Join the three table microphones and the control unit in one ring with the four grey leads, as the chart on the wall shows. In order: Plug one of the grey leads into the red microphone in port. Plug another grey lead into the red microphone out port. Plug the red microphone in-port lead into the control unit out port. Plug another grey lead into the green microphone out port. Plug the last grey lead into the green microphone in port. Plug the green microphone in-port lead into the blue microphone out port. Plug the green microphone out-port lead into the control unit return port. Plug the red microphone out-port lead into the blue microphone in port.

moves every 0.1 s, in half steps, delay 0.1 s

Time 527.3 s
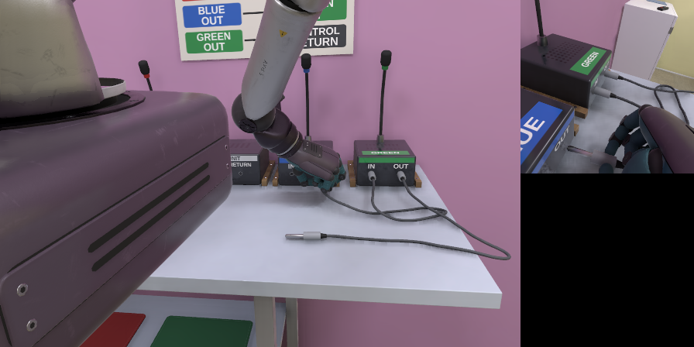C518 R528574458507590543599500484002t517534606i518557608m507545562r490543555l478542550e521464383

R499498511498506501500
R496496511496508501500
R498494510493510501500
R496494508493510501500
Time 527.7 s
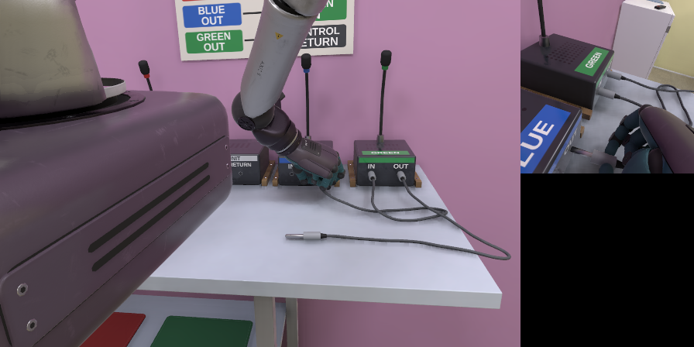C518 R528574461508591542598500481002t517534606i518557608m507545562r490543555l478542550e520465385

hold
hold
R500498500500502500500
hold
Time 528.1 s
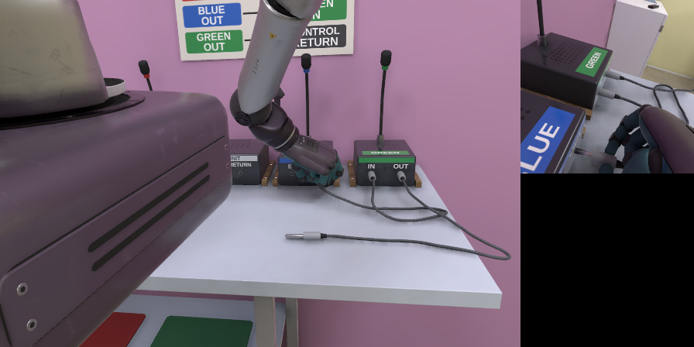C518 R528573462509592539597500477002t517534606i518557608m507545562r490543555l478542550e518466386

hold
R499498506
R502498512
R502498519
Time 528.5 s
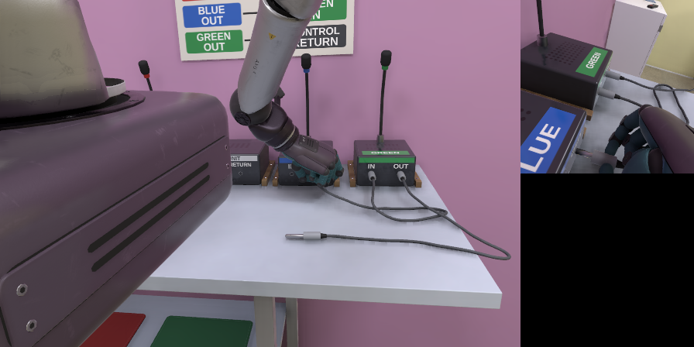C518 R528573462510592539597500476002t517534606i518557608m507545562r490543555l478542550e518466386

R504498520t502510495i502490494m500500501r500500501
R502500522t502512494i502488493
R503498523t503514493i503486492
R503496526t503515492i502485491
